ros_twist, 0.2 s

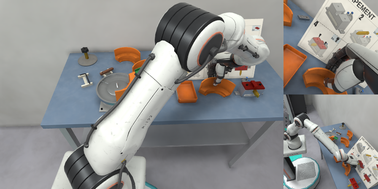R 611 -430 921, 0 0 -100, 100 9 0, 25, tips 21 44 177, 33 90 179, 9 90 178, -14 57 94, -30 56 85. Base. Camera -69 -130 1538, 67 7 -74, 8 -100 -1

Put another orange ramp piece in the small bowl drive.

twist: {linear: {x: 0.002, y: 0.002, z: -0.014}, angular: {x: 0.00, y: 0.00, z: 0.00}}
gripper: {position: 0.017}
thumb: {thumb_x: 0.000, thumb_y: 0.019, thumb_z: 0.001}
index: {index_x: 0.000, index_y: -0.027, index_z: 0.001}
middle: {middle_x: 0.000, middle_y: -0.018, middle_z: 0.000}
ring: {ring_x: 0.000, ring_y: 0.000, ring_z: 0.000}
little: {little_x: 0.000, little_y: 0.000, little_z: 0.000}
cmd_vel: {linear: {x: 0.000, y: 0.000}, angular: {z: 0.00}}
